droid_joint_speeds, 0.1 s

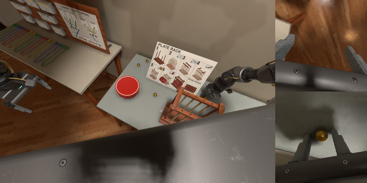R joints 64 62 -123 70 -33 4 24, 382 -600 803, 0 0 -100, -99 15 0, 45. L joints 119 58 -123 129 -75 6 -143, 402 380 1132, 0 0 -100, -87 50 0, 110. Torso joints 899. Base. Head -11 61. Camera 115 -12 1576, 47 -9 -88, -18 -98 0

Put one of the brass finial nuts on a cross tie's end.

[-0.04, -0.02, 0.01, -0.04, 0.03, 0.02, 0.00, 0.96, 0.00, 0.00, 0.00, 0.00, 0.00, 0.00, 0.01, 0.00, 0.000, 0.000, 0.000, 0.00, 0.00, 0.00]
